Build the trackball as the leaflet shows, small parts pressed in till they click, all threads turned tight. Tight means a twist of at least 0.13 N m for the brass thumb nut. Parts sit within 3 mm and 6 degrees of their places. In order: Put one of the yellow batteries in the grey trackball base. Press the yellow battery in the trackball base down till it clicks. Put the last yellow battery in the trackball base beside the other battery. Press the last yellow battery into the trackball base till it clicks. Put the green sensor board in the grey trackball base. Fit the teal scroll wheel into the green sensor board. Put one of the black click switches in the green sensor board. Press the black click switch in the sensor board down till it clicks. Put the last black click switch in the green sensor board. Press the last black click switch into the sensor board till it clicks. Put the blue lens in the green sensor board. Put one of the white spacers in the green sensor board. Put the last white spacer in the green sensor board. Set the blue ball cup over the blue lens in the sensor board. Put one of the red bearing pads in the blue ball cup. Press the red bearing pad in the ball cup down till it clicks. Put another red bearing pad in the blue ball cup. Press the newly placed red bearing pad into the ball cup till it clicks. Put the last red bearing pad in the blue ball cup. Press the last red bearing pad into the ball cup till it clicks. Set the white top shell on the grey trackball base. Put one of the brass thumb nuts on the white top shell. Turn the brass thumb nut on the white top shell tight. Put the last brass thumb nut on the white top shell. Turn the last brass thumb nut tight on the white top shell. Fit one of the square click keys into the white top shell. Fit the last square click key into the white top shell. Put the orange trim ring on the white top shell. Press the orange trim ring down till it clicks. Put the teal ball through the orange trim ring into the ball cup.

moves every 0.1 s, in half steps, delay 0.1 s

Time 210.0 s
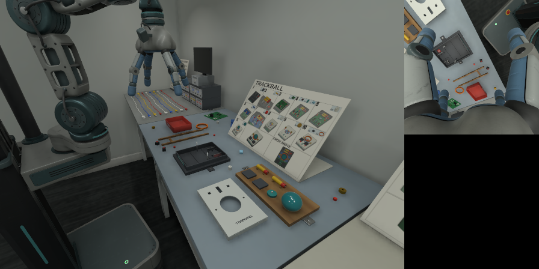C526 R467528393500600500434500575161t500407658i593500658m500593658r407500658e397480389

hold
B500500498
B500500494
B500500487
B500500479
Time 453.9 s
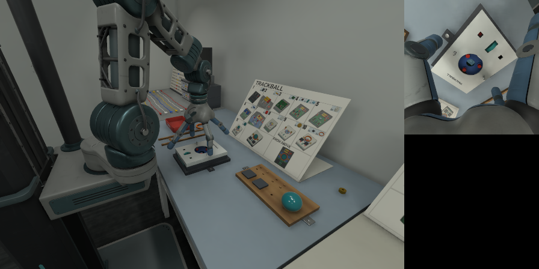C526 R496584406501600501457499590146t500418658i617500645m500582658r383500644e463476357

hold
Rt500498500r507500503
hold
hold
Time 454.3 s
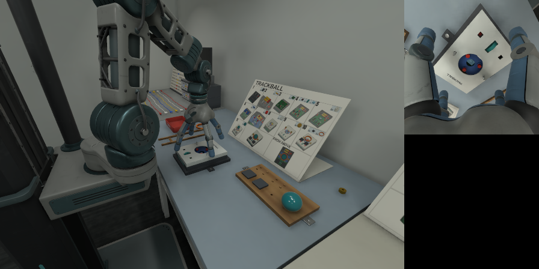C526 R496584406501600501457499590161t500406658i594500657m500594658r406500658e463476357

R501494503t500512500i487500500m500488500r512500500
R501490503m500487500
R497486505t500510499i489500499m500490499r511500499
R494486508t500509499i490500499m500491499r510500499
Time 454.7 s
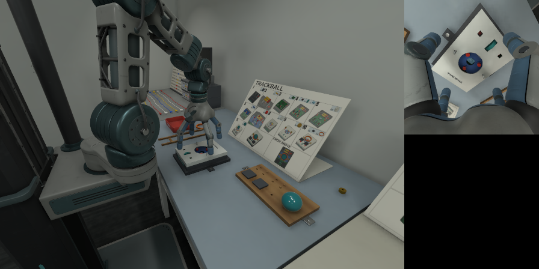C526 R496583406501600501457499590147t500418658i583500658m500583658r417500658e463475357

R487490516t500511500i489500500m500490500r511500500
R482496522500498500500t500511500i488500500m500489500r512500500
R477500526t500511500i488500500m500489500r512500500
R475502530t500511500i488500500m500489500r512500500
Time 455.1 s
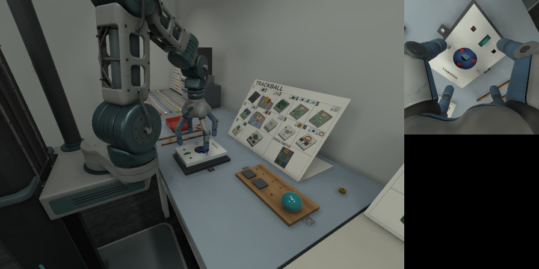C526 R493581410501600501456500590123t500430658i570500657m500572658r430500658e463475357

R473504533t500511500i488500500m500489500r512500500
R472506535499498502500t500511500i488500500m500489500r512500500
R471506534t500512500i488500500m500489500r512500500
R471506534t500512500i488500500m500489500r512500500
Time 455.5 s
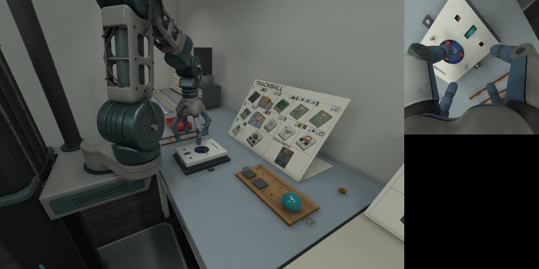C526 R487582417500600500455500589096t500444658i556500658m500559658r444500658e463475361

R472504535t500512500i488500500m500488500r512500500
R472504535t500513500i488500500m500488500r512500500
R472504535500498500500t500513500i488500500m500487500r512500500
R471506534t500513500i488500500m500487500r512500500
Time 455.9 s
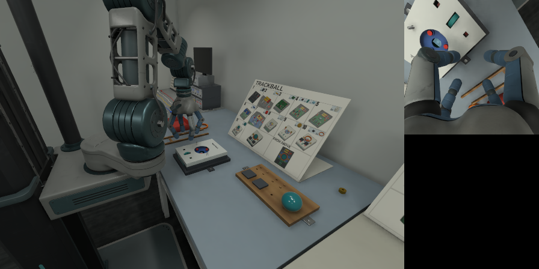C526 R480583424500600500455500589066t500460658i542500658m500545658r458500658e464476367

R471506534t500513500i488500500m500487500r512500500
R472504535502498501500t500506500i488500500m500486500r513500500
R473504533t500505500i494500500m500492500r506500500
R472504532i494500500m500493500r506500500
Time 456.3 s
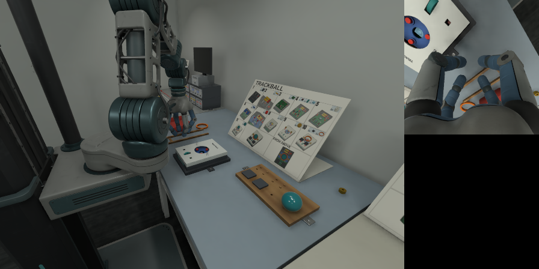C526 R474584432500600500454500589038t500473658i528500658m500530658r472500658e465477373

R471504534t500504498i496500498m500495498r504500498
R472504535500498500500t500508497i489500496m500489496r511500496
R472506535t500501500i499500500m500498500r501500500e493512530
R472506535t500498501m500501501
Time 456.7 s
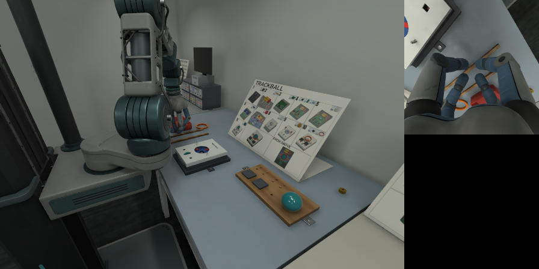C526 R468585439500600500453500588023t500480656i520500655m500521656r480500656e464478380

R472504532
R472504535
R472504535500498500500
R473506533
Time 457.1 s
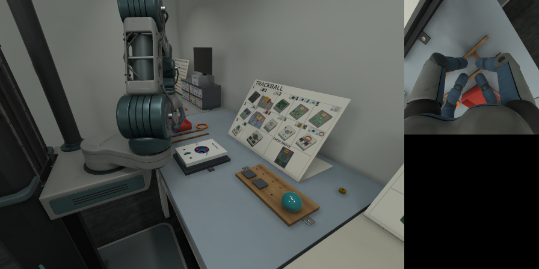C526 R462586447500600500453500588028t500476657i523500657m500523657r477500657e463480386

R472506535
R471504534
R471504534502498501500
R472504535
